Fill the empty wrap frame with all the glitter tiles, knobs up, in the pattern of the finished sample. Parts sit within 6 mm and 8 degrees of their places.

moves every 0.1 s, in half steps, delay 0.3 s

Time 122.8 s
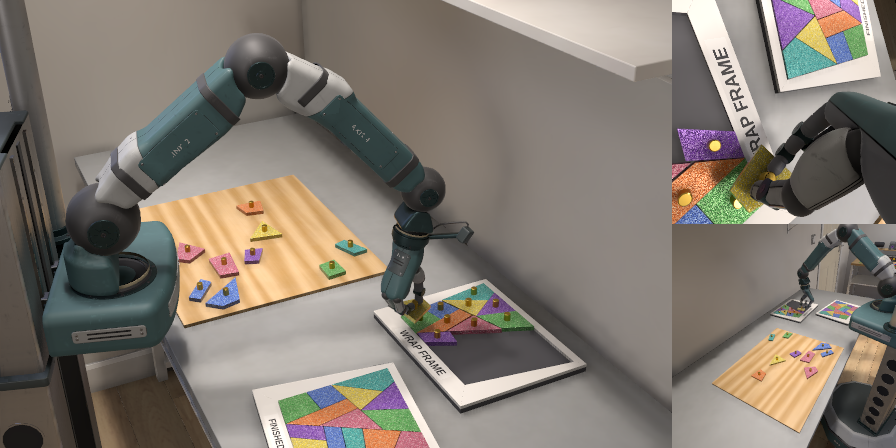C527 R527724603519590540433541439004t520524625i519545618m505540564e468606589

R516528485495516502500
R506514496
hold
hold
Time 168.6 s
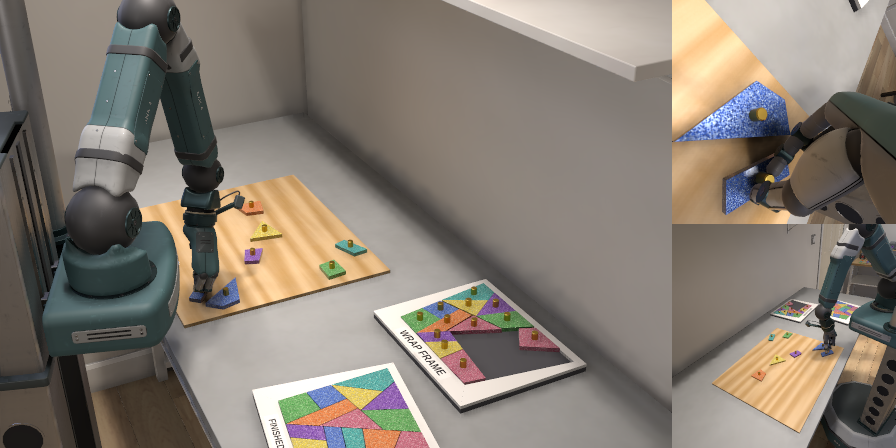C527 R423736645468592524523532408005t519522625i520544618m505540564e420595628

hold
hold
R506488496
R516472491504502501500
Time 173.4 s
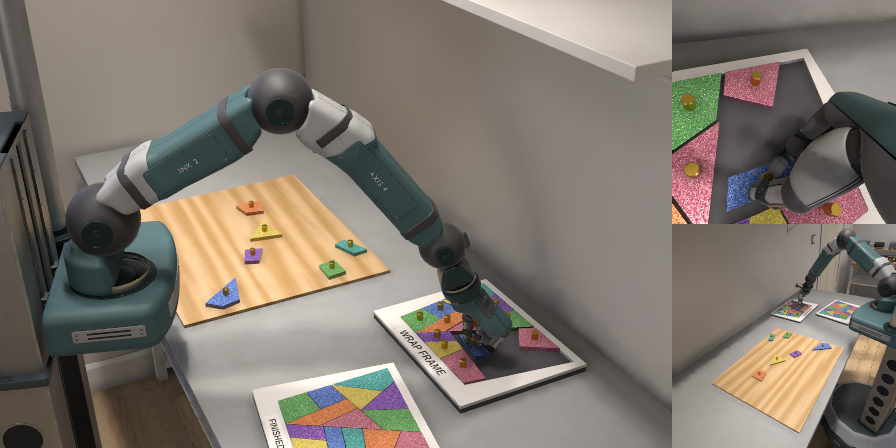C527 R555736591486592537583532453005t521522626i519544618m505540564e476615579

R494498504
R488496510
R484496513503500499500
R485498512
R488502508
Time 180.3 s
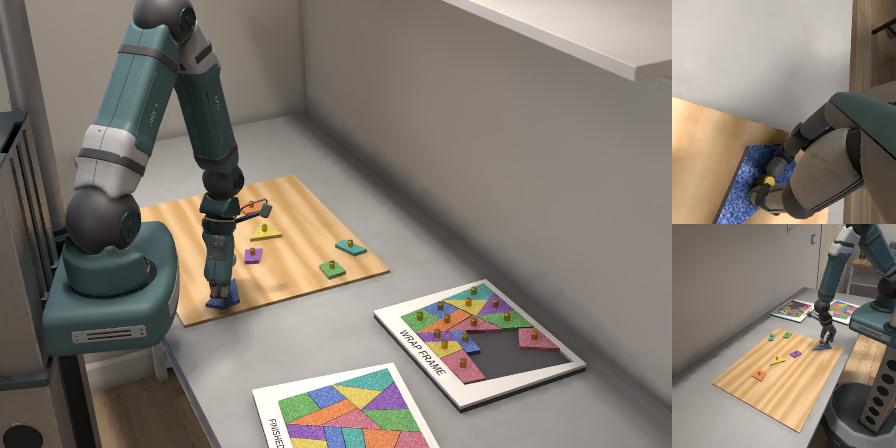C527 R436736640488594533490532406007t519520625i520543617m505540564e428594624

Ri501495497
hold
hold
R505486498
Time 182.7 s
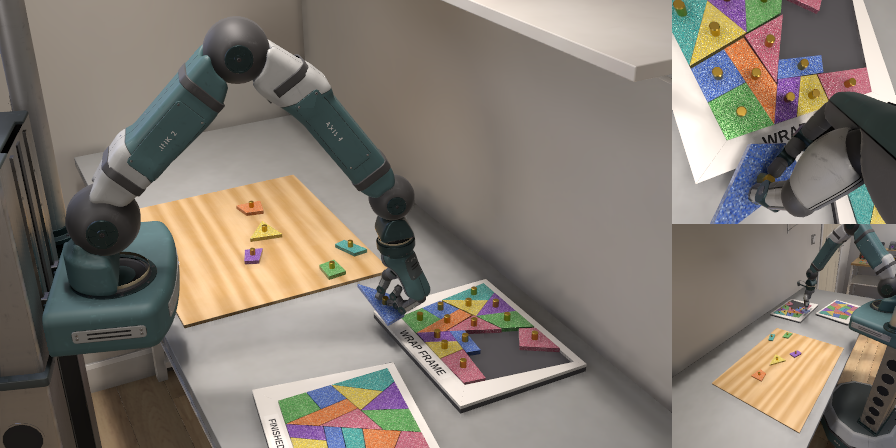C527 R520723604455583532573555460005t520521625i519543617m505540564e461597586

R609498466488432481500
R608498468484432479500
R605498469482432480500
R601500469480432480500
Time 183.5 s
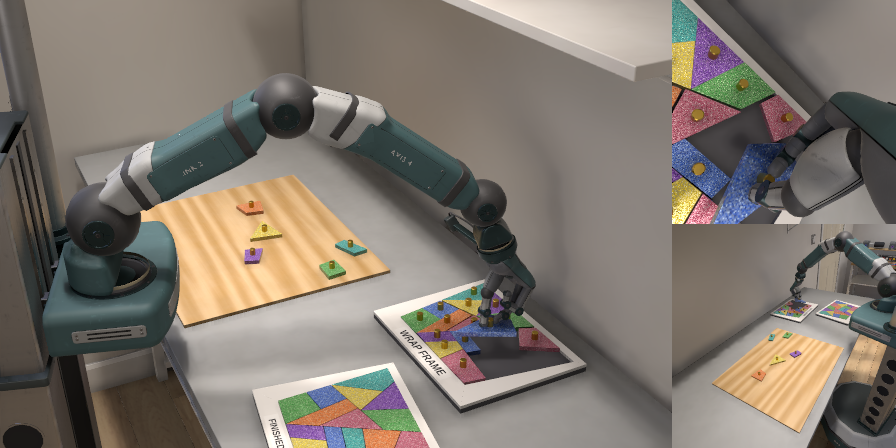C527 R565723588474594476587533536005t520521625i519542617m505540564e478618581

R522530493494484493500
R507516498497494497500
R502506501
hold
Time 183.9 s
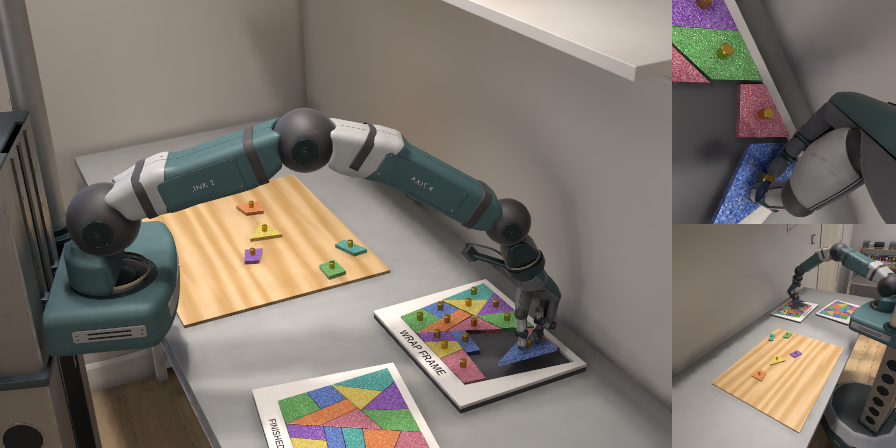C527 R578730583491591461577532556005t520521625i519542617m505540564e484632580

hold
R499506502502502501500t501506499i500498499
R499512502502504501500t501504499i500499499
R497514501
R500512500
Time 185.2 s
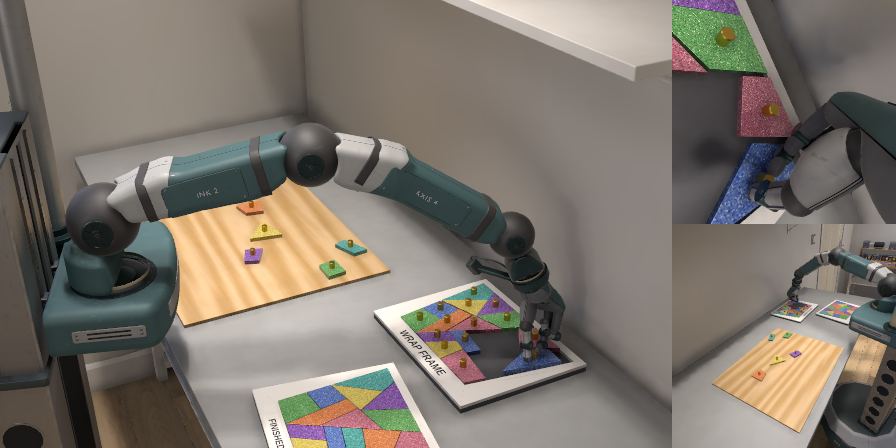C527 R581735582491592461577531556005t521521625i520543618m505540564e486638580

R511500500
R509502499
R507502503
R506502502
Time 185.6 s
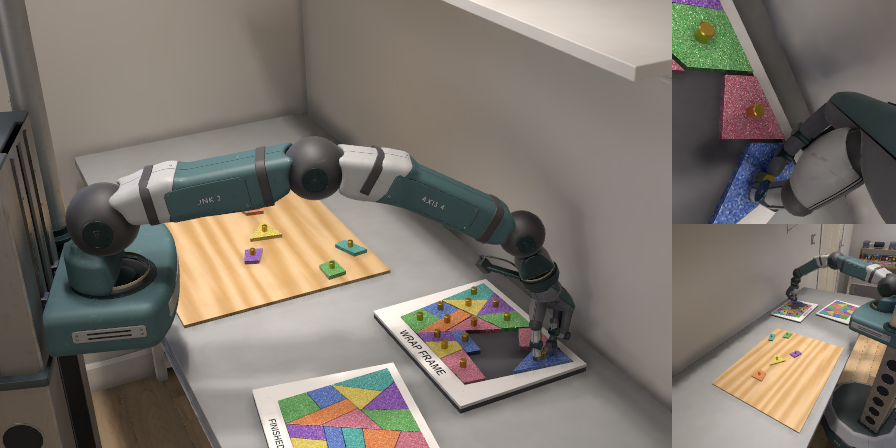C527 R585735582491591461577531556005t521521626i520543618m505540564e487644580

R504502501
hold
hold
hold
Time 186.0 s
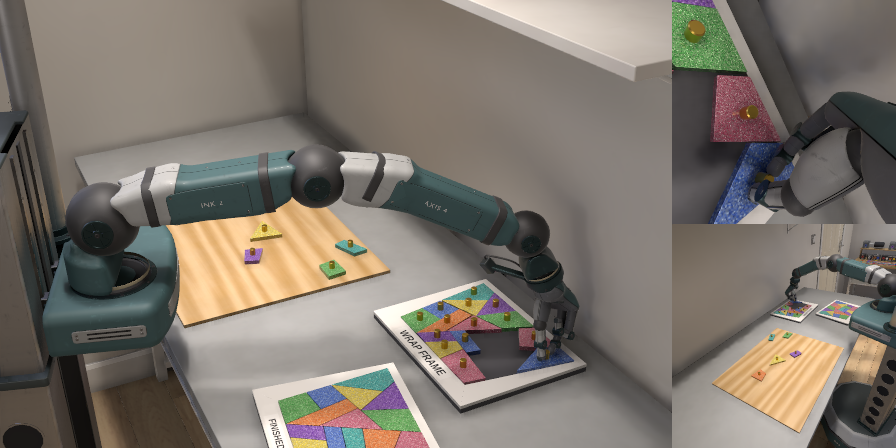C527 R586735583491591461577531556006t521521626i520543617m505540564e488647580

Rt499496500i500501501
hold
Rt499496500i500501501
Rt499496500
Rt498496500
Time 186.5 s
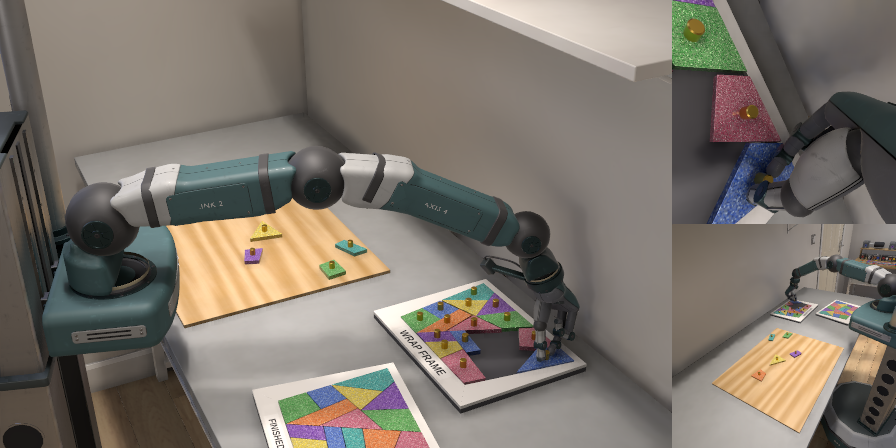C527 R586735583491592461577531556008t521519626i520543618m505540564e488647580

hold
Rt498498500
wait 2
R501500503t499501500
R503498503
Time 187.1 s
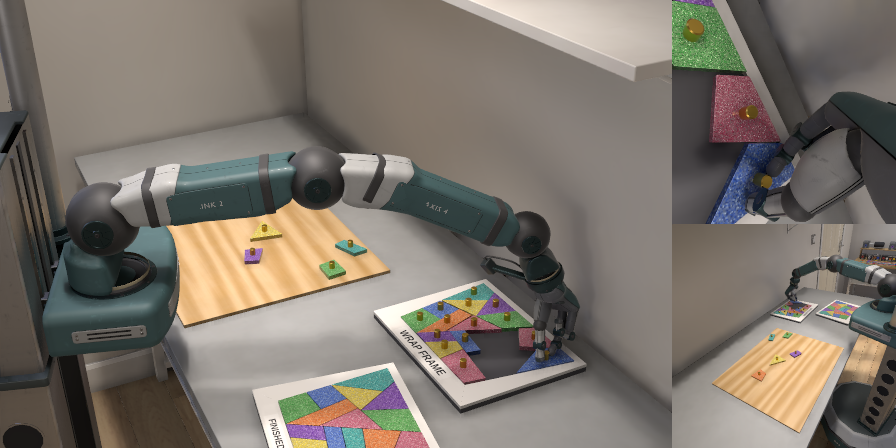C527 R586735583491591461577531556014t518513626i520544618m505540564e488648580

R503488503
R499478502t500500499
R490468509
R480466520502500501500
R460476545504502501500t500501500
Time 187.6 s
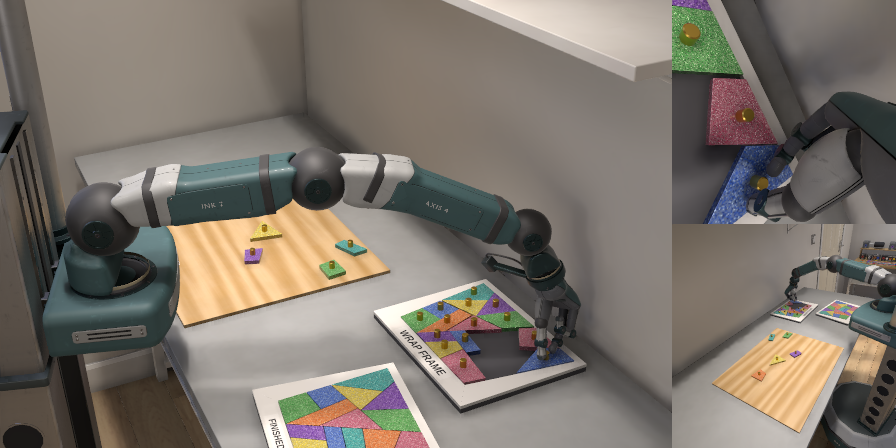C527 R587734583491592461577531556013t517514626i520544618m505540564e488648580

R441490568506502502500t500501500
R422498588507502503500
R413500598507500503500
R409500603507500503500
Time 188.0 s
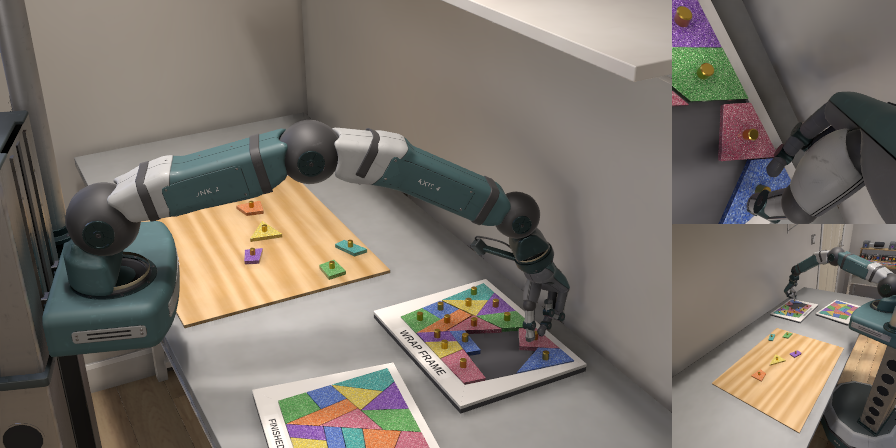C527 R581728590491592463577530556013t518514625i520544618m505540564e486637582

R409500603507500505500
R409500603507500505500
R408500604507498505500
R408498604507496505500
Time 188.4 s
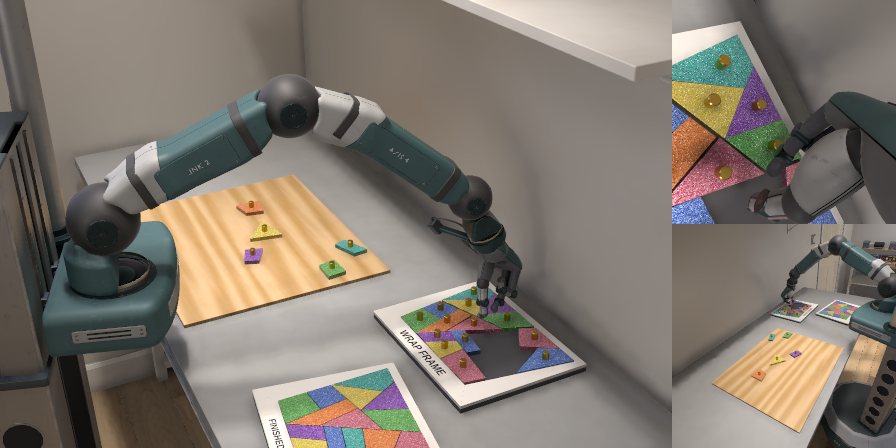C527 R563728610490594467577528557012t518515625i520544618m505540564e478622591

R409498607507496505500
R409500607507496505500
R407502606507496505500
R408500604506494507500
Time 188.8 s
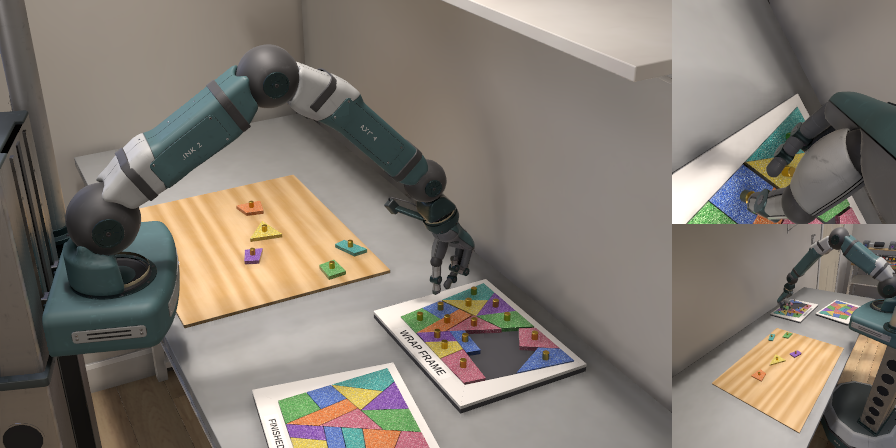C527 R541728634487595472575528561012t518515625i520544618m505540564e468611603

R407500606506494507500
R407500606506494507500
R407500606506492507500
R405500606504492506500
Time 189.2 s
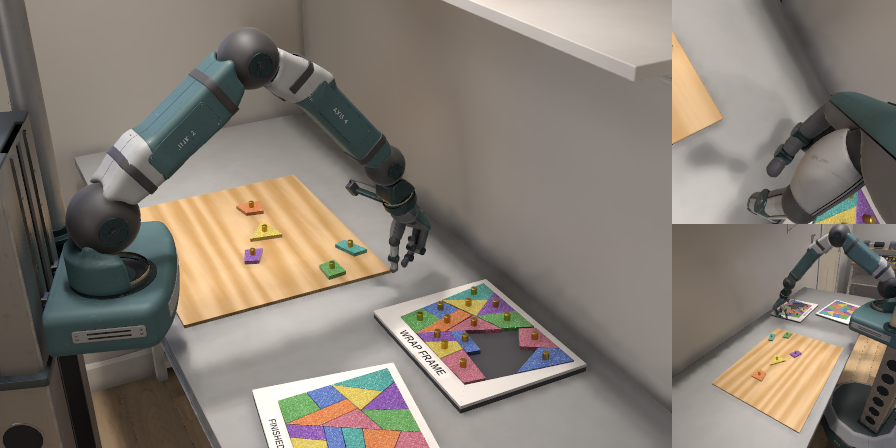C527 R525728653485596476571527564012t518515625i520544618m505540564e462608610

R407500606504492506500
R407500606504494506500
R405500608504494506500
R405500606504494506500
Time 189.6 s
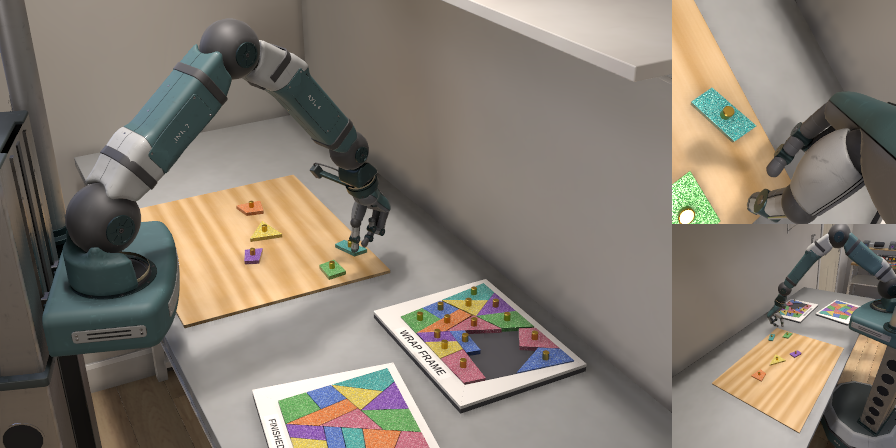C527 R505728675482596478567528569012t518515625i520544618m505540564e454607620

R405500606504494506500
R405500606504494506500
R406502604504496508500
R406500604504496508500
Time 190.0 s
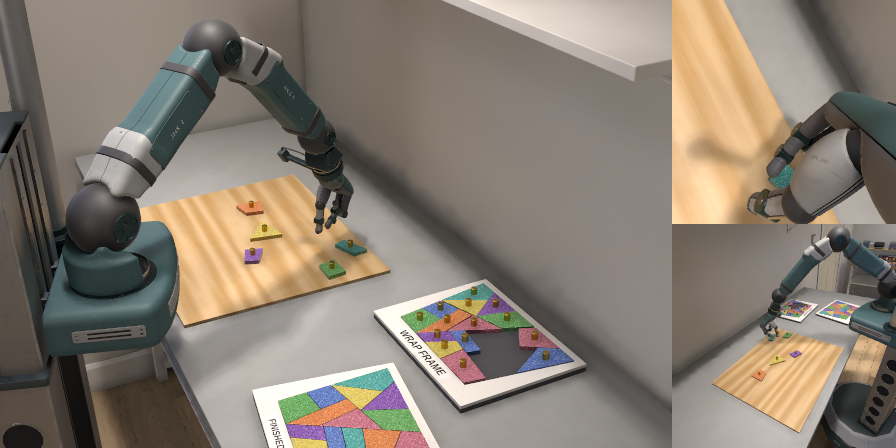C527 R486728697479596480562529573012t518515625i520544618m505540564e445609630

R408500604504498508500
R408500604502498507500
R409502601502498507500
R421506586502498505500
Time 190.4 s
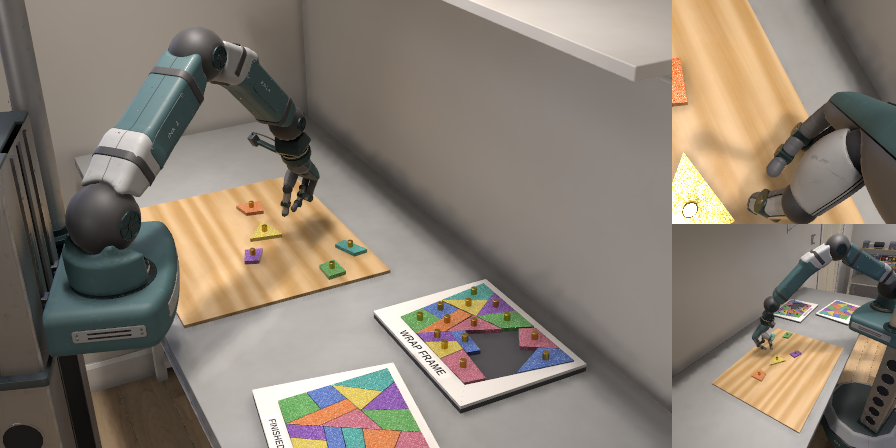C527 R467729718475595481558531576012t518515625i520544618m505540564e437615640

R436512570503500503500
R458514544
R476516523502500501500
hold
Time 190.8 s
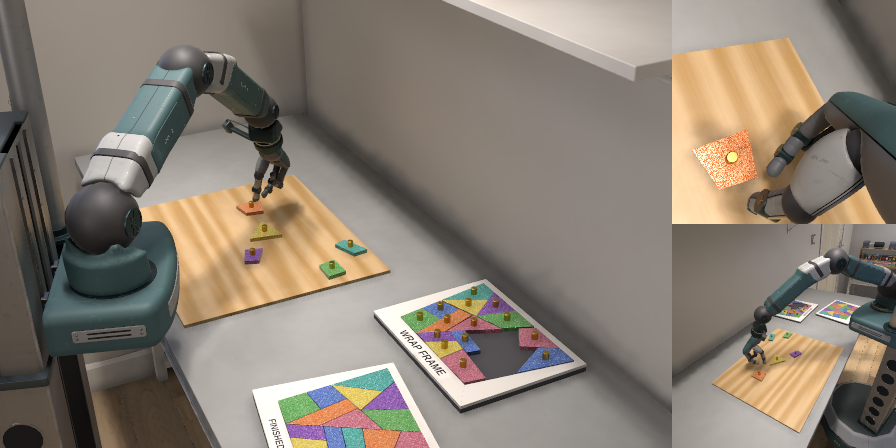C527 R450729738471594481555532577012t518515625i520544618m505540564e429625650

R497504501
hold
hold
R498506499
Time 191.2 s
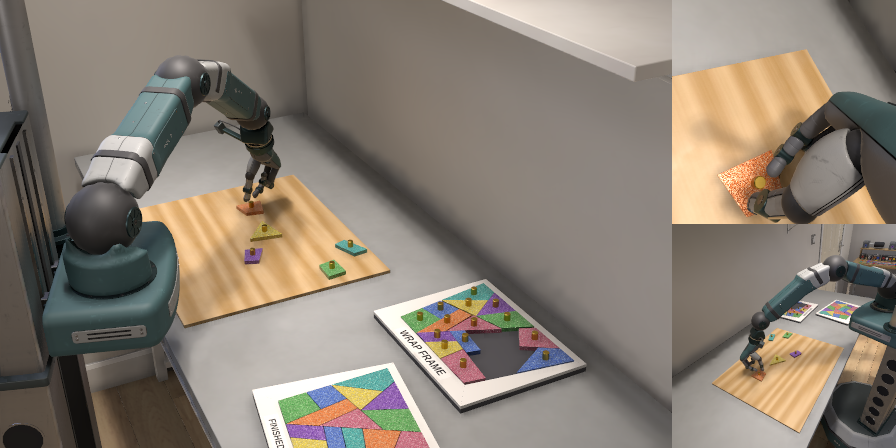C527 R445732743470594482555532577012t518515625i520544618m505540564e426631653

R497512501
R498516499
R500516500
R500514500
R500510500
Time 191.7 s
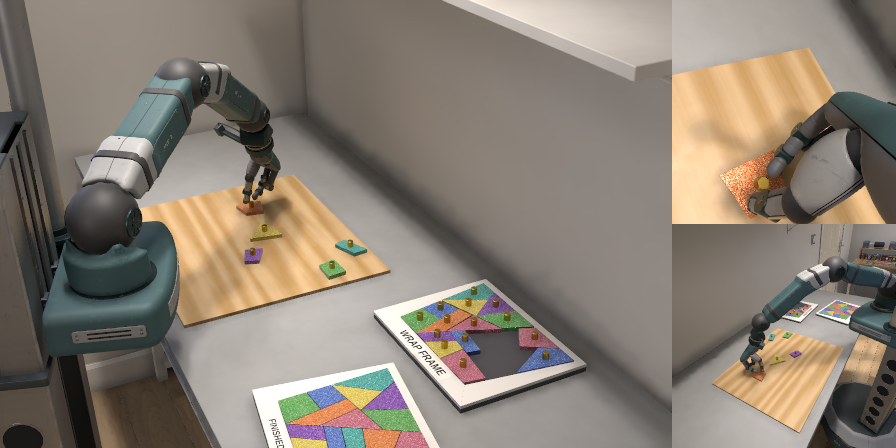C527 R445734743470594482555532577012t518515625i520544618m505540564e426632653

hold
hold
hold
R500500500t501506500i500498499
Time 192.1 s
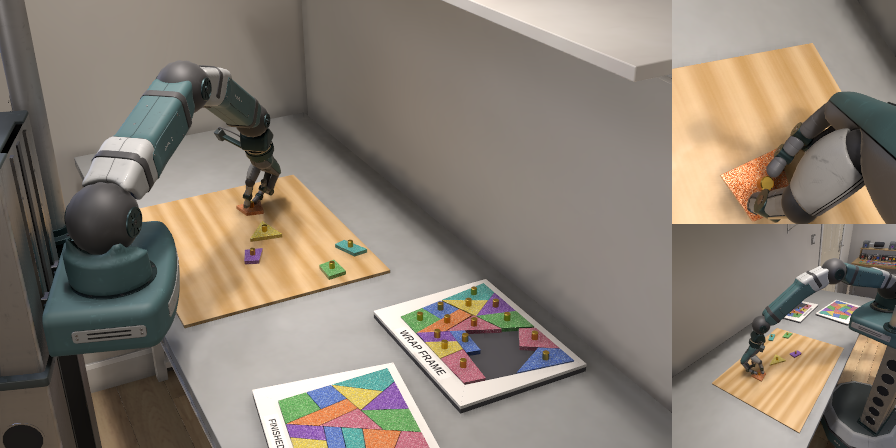C527 R445736743470594482555532577012t518515625i520544618m505540564e426634654

hold
Rt501506500
Rt501506500
Ri500500499
Rt502504500i500501500
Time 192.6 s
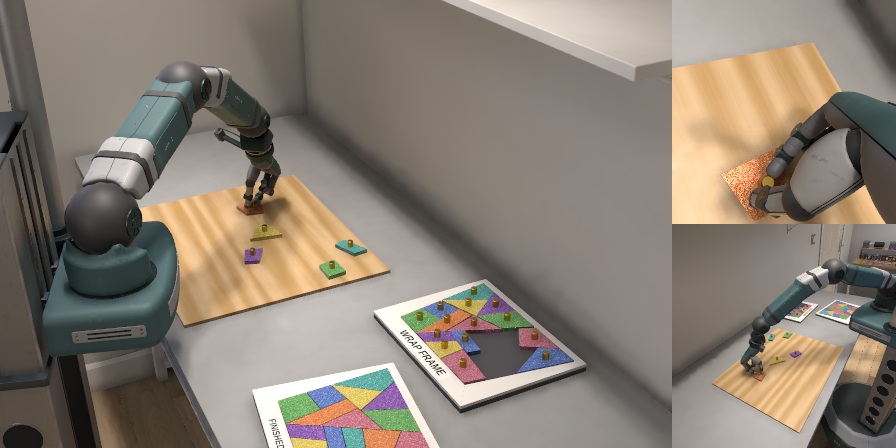C527 R445737743470594482555532577007t518519625i520543618m505540564e426634654

hold
Ri500498499
Ri500496498
Ri500495497
hold
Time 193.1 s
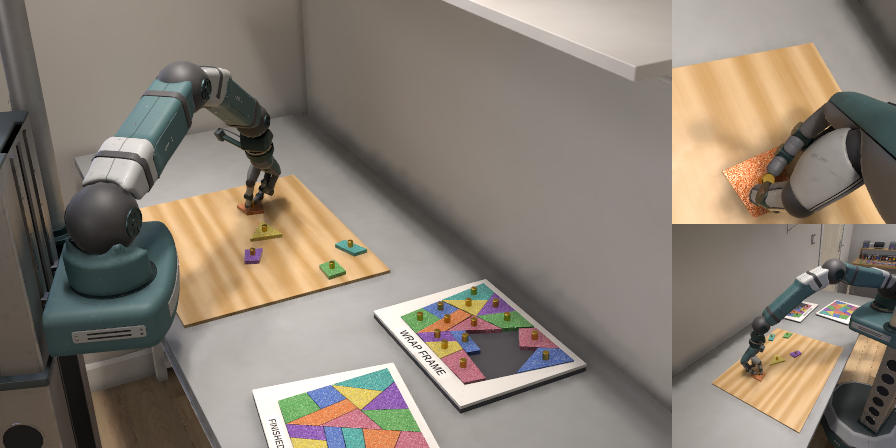C527 R445736743470594482555532577006t520521625i520544618m505540564e426634654

hold
R505486493
R512470485
R530450466
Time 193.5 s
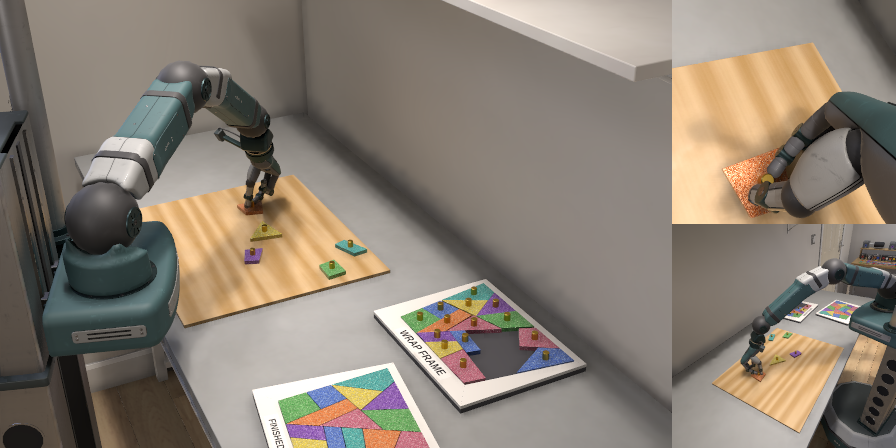C527 R445737743470594482555532577006t520521625i519543617m505540564e426634654

R546442445499502497500
R565452422497502497500
R580472406498502495500
R586488400498504495500
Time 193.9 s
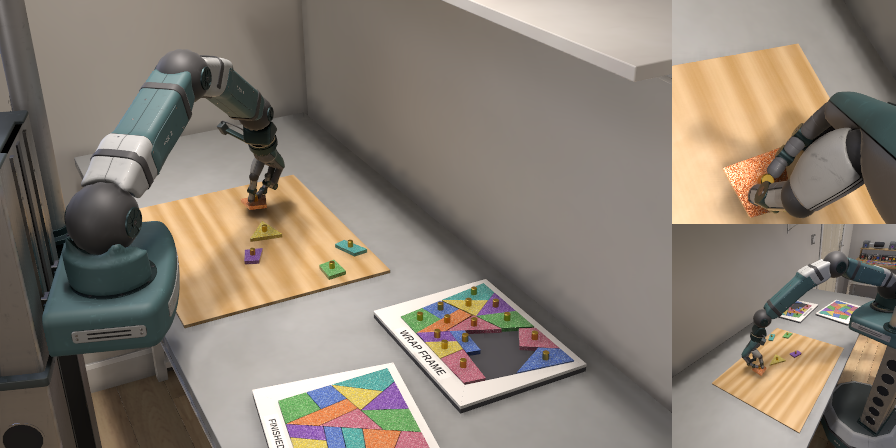C527 R449729738471594482556532577006t520520625i519542617m505540564e427628651

R589496399498506495500
R589498399496506494500
R590500397496506494500
R590500397495506496500
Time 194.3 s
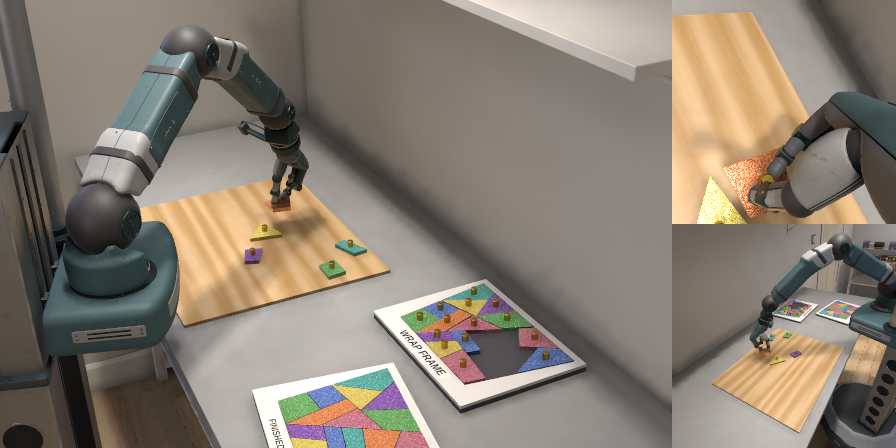C527 R465724719474595482559530575006t520520625i519542617m505540564e433614641

R590500397495506496500
R590498397495508496500
R590498397496508494500
R590500395496508494500
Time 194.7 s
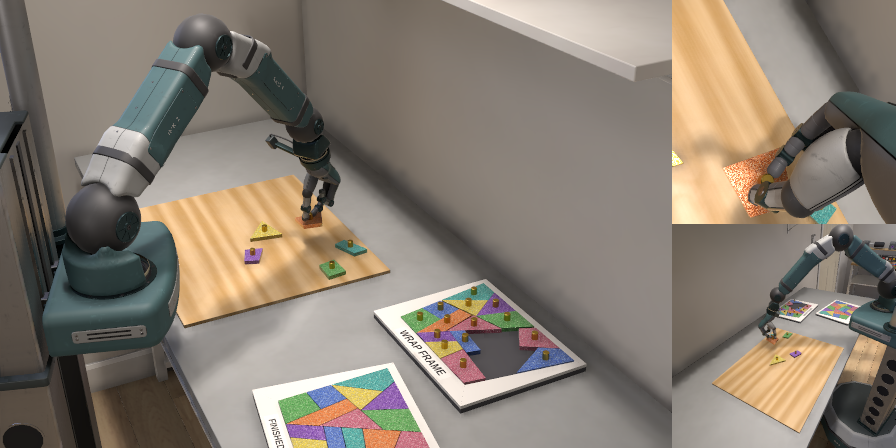C527 R483724698476595481564530571006t520520625i519542617m505540564e441608632

R590500395495510496500
R590498397495510496500
R590500395495510496500
R590500395495508496500
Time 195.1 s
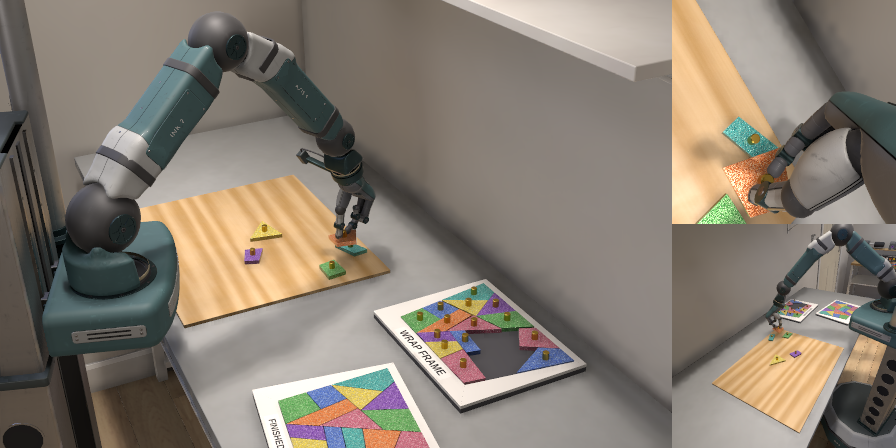C527 R502724676479596480569530566006t520520625i519542617m505540564e449604622

R590500395495508496500
R590498395495508496500
R588498394495508496500
R588500394494508498500
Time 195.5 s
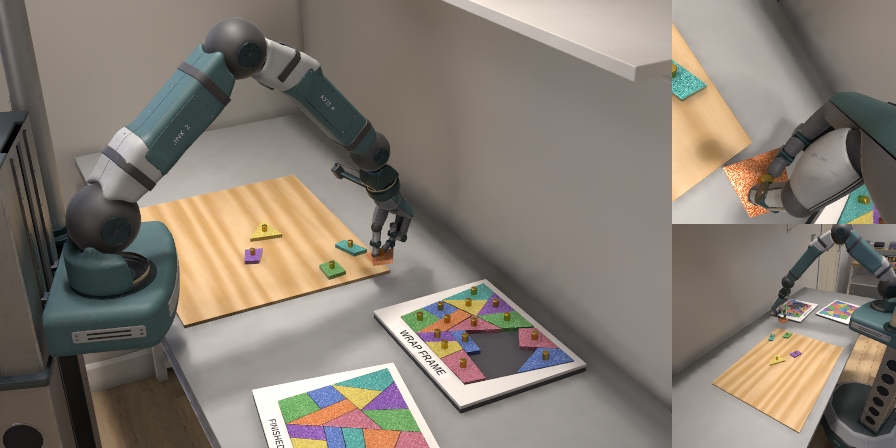C527 R520724655479595478574530560006t520520625i519542617m505540564e457604612

R588500396494508498500
R588500396494506498500
R588500396495506496500
R588500396494504498500
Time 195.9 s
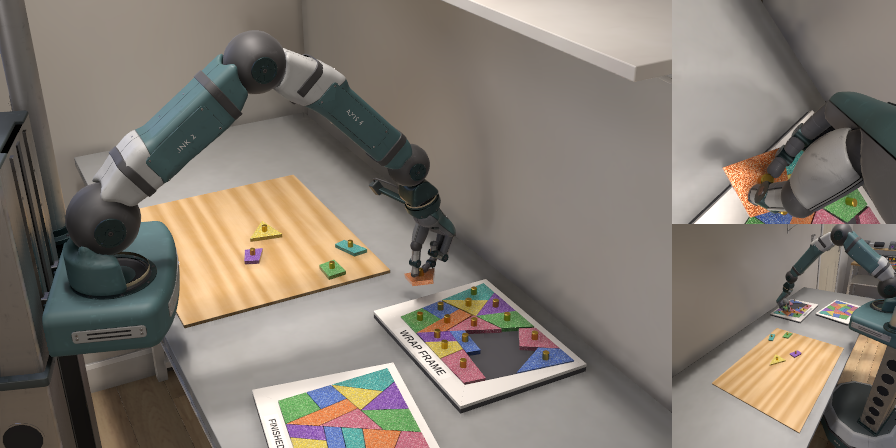C527 R538724634480595475578531554006t520520625i519542617m505540564e465607603

R584502399494504498500
R573514412494502498500
R559526428
R539530453496500499500
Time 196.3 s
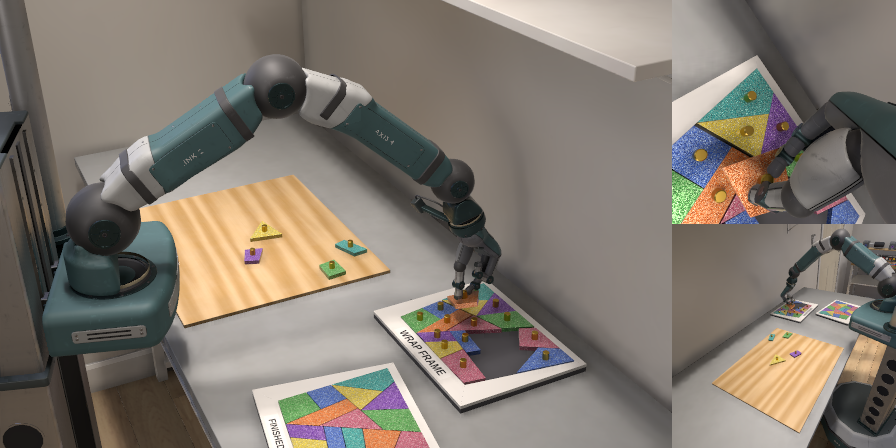C527 R557724613480594472581532550006t520520625i519542617m505540564e474615594

R520524475
R508512490
R501504496501500498500
hold
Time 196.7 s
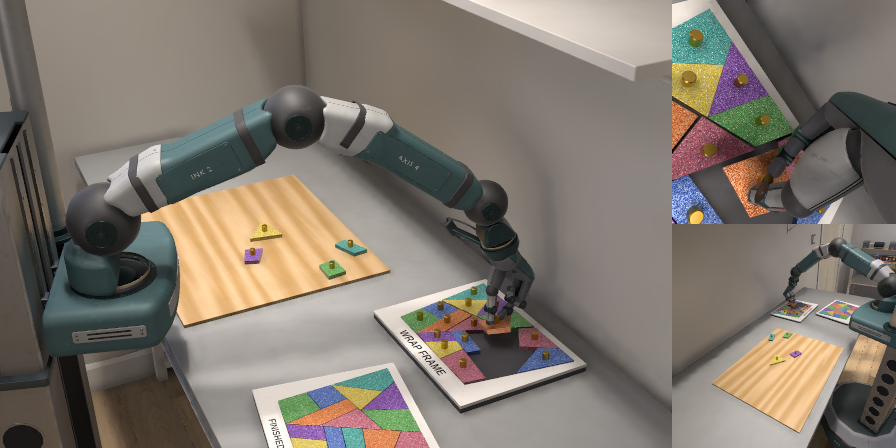C527 R568729600480593470581533548006t520520625i519542617m505540564e480625587

hold
R499504504499494497500i500499499
R499510504497490497500i500498499
R497512503496492499500t501503500
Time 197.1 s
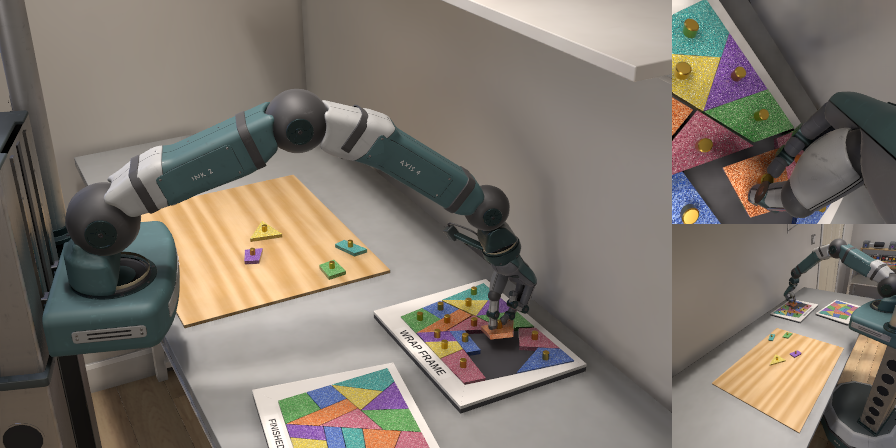C527 R568730599481593470582532548006t520520625i519542617m505540564e481626587

R498512499
R503510499
R504510495
R504510495
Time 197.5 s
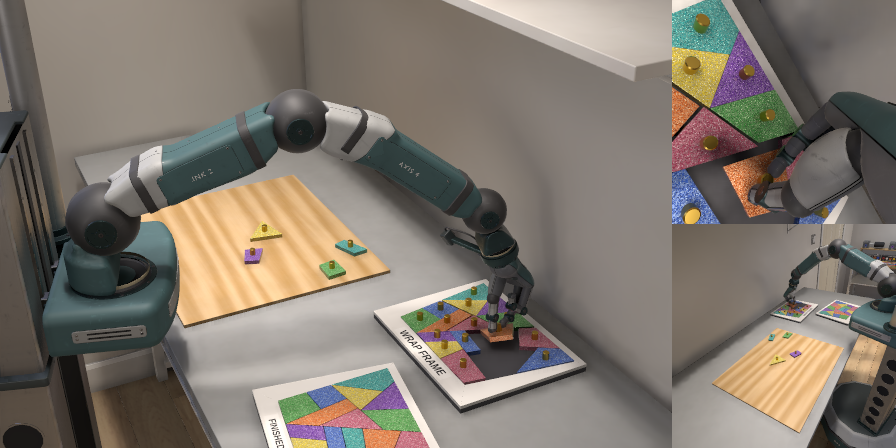C527 R568732599484593467579532552006t521520625i519543617m505540564e481626587

R504508495
R504508495500502500500
R503508497
hold
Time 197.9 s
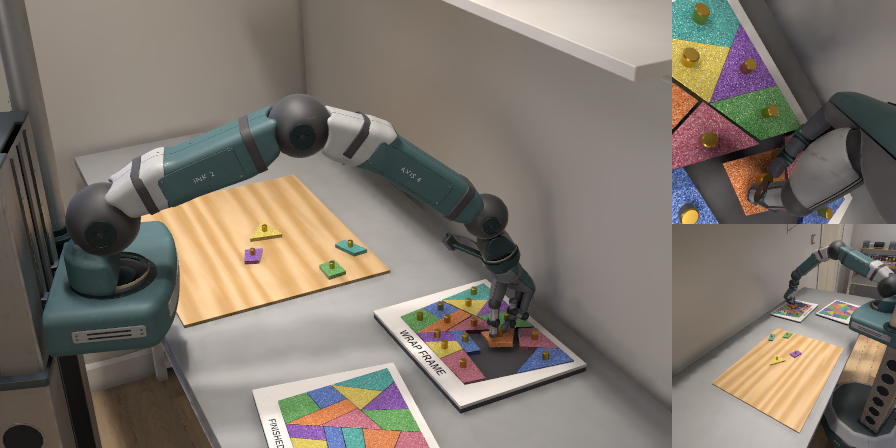C527 R569734598484593467579532552006t521520626i519543617m505540564e482628587

R501502498
hold
hold
R504496506498496499500
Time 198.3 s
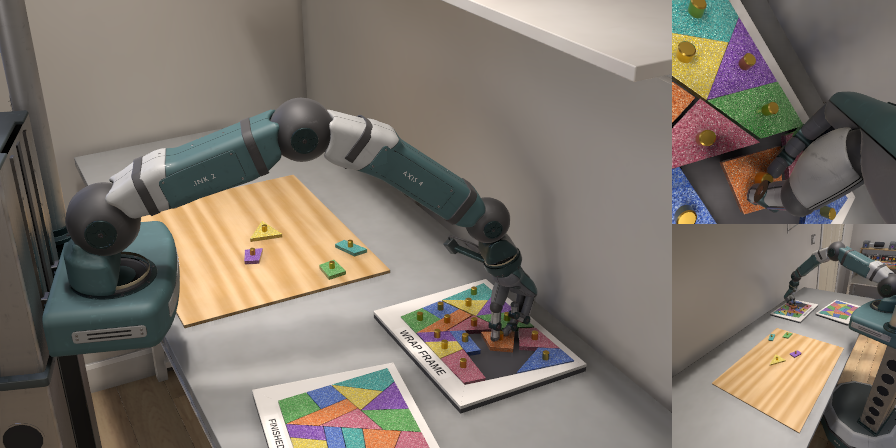C527 R569735598483593468580532551006t521520626i519543617m505540564e483630587

R509496510498492499500
R510496512499492497500
R509498510499492497500
R505500508498494499500
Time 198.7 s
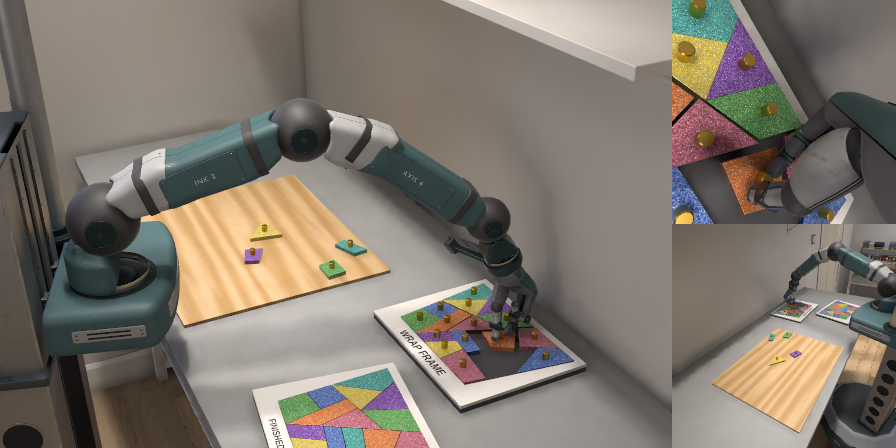C527 R570735598484593467579532552006t521520626i519543617m505540564e483630587

R504504506
R503504503500498500500
R502502501
hold
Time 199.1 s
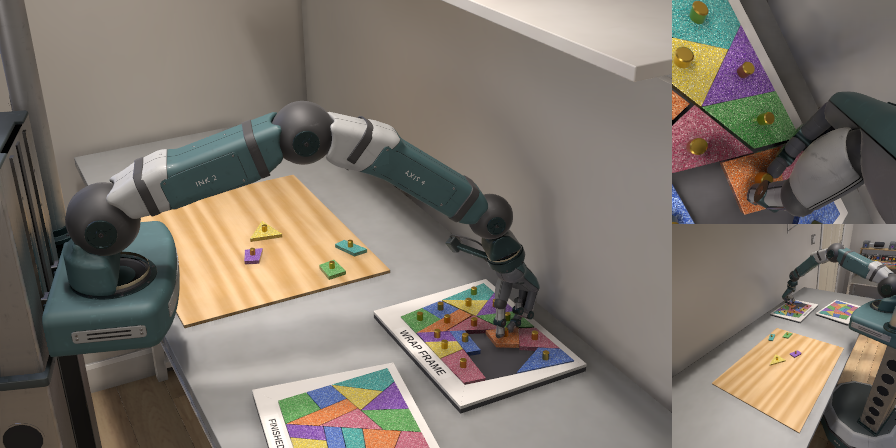C527 R572735600487593465577532556006t521520626i519543617m505540564e483632588

hold
Rt499496500i500501501
Rt498496500
Rt498496500
Rt499496500
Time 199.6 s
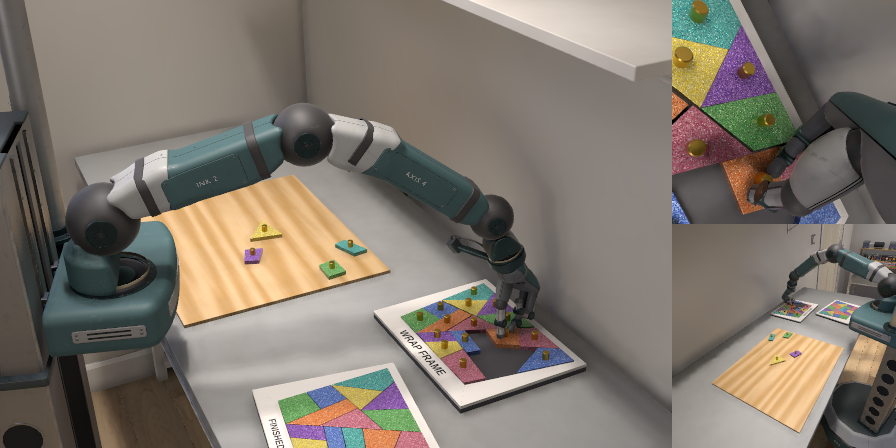C527 R572735601487593465576532556006t521520626i519542617m505540564e483633588

Rt499496500
hold
hold
hold
hold
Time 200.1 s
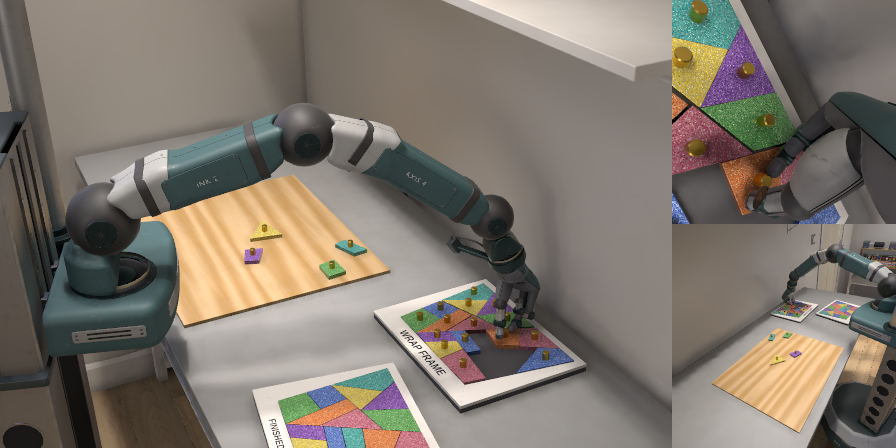C527 R572735601487593465576532556013t519514626i519543618m505540564e483633588

R502500501t499500500
R503498503
R501488503
R499476502
R491466507497494501500
R477464521495484502500
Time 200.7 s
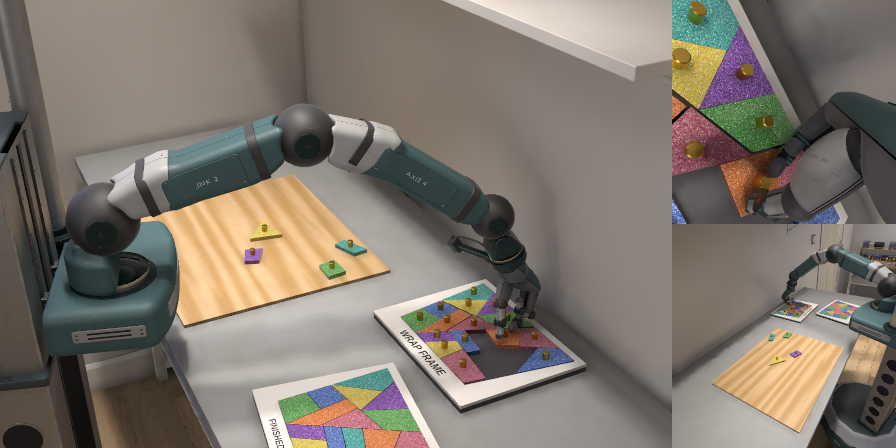C527 R572735601487593465576532556014t518513626i519543618m505540564e484633588

R455476545492468505500
R432492569486454508500
R411502584483440511500
R401504593482432513500
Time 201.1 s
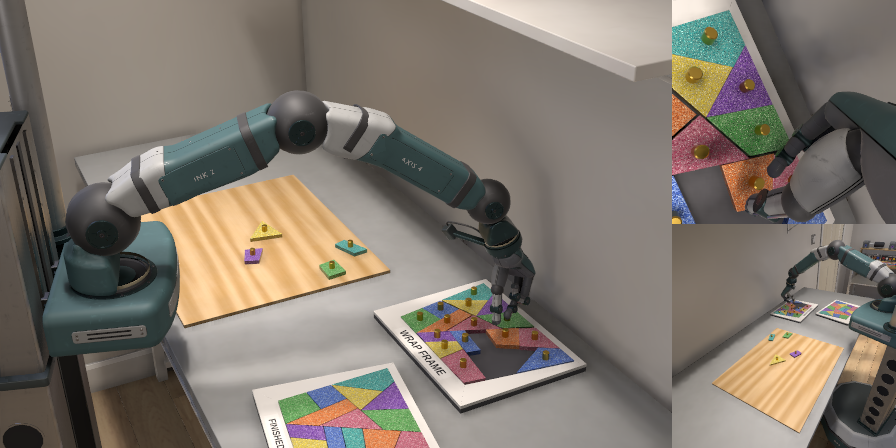C527 R569729604489592462571534561014t518513626i519543618m505540564e481628589

R395502598482428513500
R392502596482426513500
R388504595484424513500
R389504593484422513500
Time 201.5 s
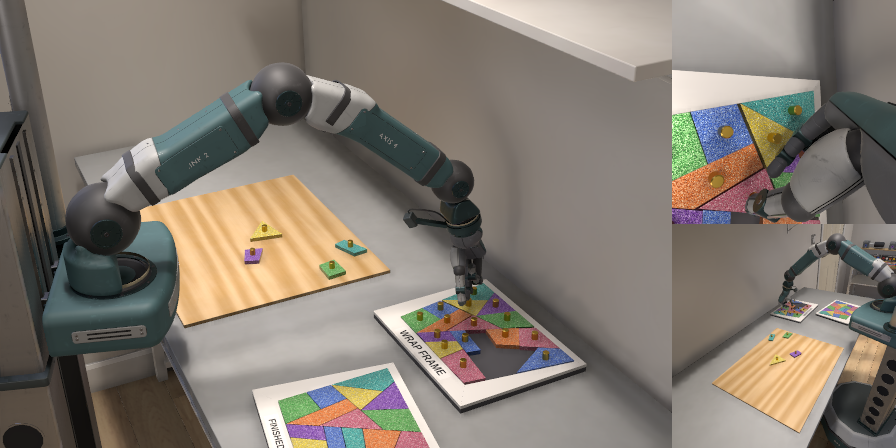C527 R551728621503586449536546581014t518513626i519543618m505540564e475619598

R389504591485422512500
R390502589487422512500
R389502587487422512500
R390502585487420512500
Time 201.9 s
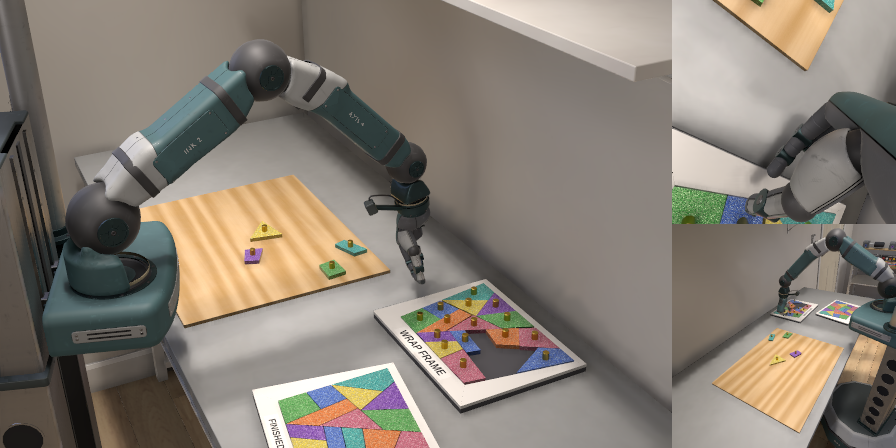C527 R529729640525581447485557581014t518513626i519543618m505540564e466613610

R393500582487420512500
R394500578489420513500
R397500577489420513500
R399500576488422515500
